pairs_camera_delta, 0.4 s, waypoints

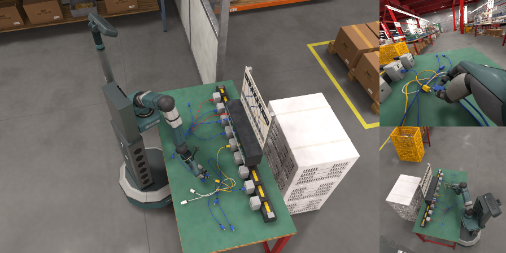R 111 311 2047, 79 42 45, -8 79 -60, 0, tips 13 37 123, 18 60 125, 7 44 65. Base. Camera 1874, -2 -60 -80

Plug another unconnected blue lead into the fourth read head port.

position x=+47 y=-75 z=-11 rotation rx=-5.8 ry=-7.6 rz=-6.6 grip=+1 thumb thumb_x=+5 thumb_y=+14 thumb_z=-5 index index_x=+0 index_y=-16 index_z=-6 middle middle_x=+0 middle_y=+0 middle_z=-2 | base forward=+0 left=+0 turn_left=+0.0
